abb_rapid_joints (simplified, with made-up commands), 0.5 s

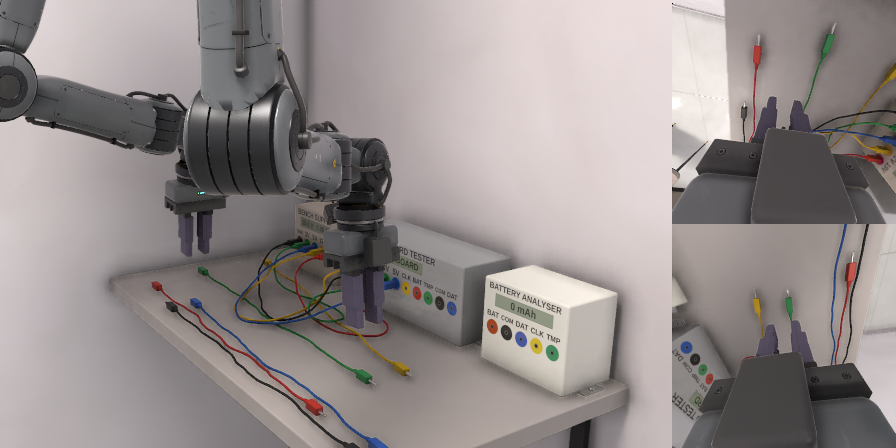R joints -5 8 -44 91 24 -85 108, 307 -74 86, 0 -10 -100, -100 -4 0, 22. L joints -27 -1 17 104 -4 -77 81, 248 367 86, 0 10 -100, 100 3 0, 22. Torso joints 720. Base. Camera -280 -895 476, 53 81 -25, 84 -55 1
T_ROB_R: MoveAbsJ [-4.7,7.7,-43.9,90.7,23.9,-85.4,108.0], v10, fine, tool0;
T_ROB_R: g_MoveTo 22.1;
T_ROB_L: MoveAbsJ [-26.6,-1.0,16.6,104.3,-4.3,-77.1,80.6], v10, fine, tool0;
T_ROB_L: g_MoveTo 22.1;
Set_torso [720.3];
Set_base [0.0,0.0,0.0];

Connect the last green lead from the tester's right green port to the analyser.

T_ROB_R: MoveAbsJ [-4.6,7.8,-44.1,90.7,24.0,-85.4,108.1], v50, fine, tool0;
T_ROB_L: MoveAbsJ [-26.6,-1.1,16.7,104.3,-4.4,-77.0,80.5], v50, fine, tool0;
Set_base [-5.7,-2.8,-3.1];
